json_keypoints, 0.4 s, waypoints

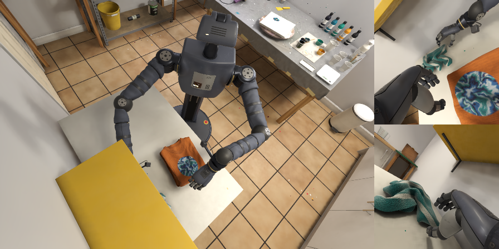R 792 -219 47, 58 27 -77, 70 32 64, 54, tips 14 12 125, 21 81 126, 4 82 125, -12 83 122, -28 85 109. L 629 47 158, 0 0 -100, -76 64 0, 42, tips 15 -18 124, 21 -75 125, 4 -75 125, -13 -75 122, -28 -78 109. Base. Camera 797 -97 1040, -46 6 -89, -14 98 13
{"right": {"points": [721.7, -251.0, 139.0, 765.7, -230.9, 23.1, 817.6, -207.4, 70.6], "thumb": [14.5, 12.4, 124.8], "index": [21.3, 81.5, 125.7], "middle": [4.1, 81.8, 125.4], "ring": [-12.5, 82.5, 121.9], "little": [-27.8, 84.8, 109.3]}, "left": {"points": [629.1, 46.3, 277.7, 605.8, 66.6, 157.7, 652.9, 26.9, 157.6], "thumb": [14.6, -18.4, 124.0], "index": [20.8, -75.0, 125.0], "middle": [4.3, -75.2, 125.4], "ring": [-12.5, -75.5, 121.7], "little": [-27.7, -77.6, 109.3]}, "base": [0.0, 0.0, 0.000]}

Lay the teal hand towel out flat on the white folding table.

{"right": {"points": [724.5, -248.3, 132.6, 768.4, -228.6, 16.6, 820.3, -204.6, 64.1], "thumb": [14.6, 12.7, 124.8], "index": [21.3, 81.2, 125.7], "middle": [4.2, 81.1, 125.3], "ring": [-12.5, 82.7, 121.9], "little": [-27.7, 84.3, 109.2]}, "left": {"points": [629.4, 47.1, 277.2, 605.8, 67.4, 157.2, 653.1, 27.6, 157.1], "thumb": [14.5, -18.4, 124.0], "index": [20.8, -75.0, 124.9], "middle": [4.4, -75.2, 125.4], "ring": [-12.5, -75.4, 121.6], "little": [-27.5, -77.2, 109.2]}}
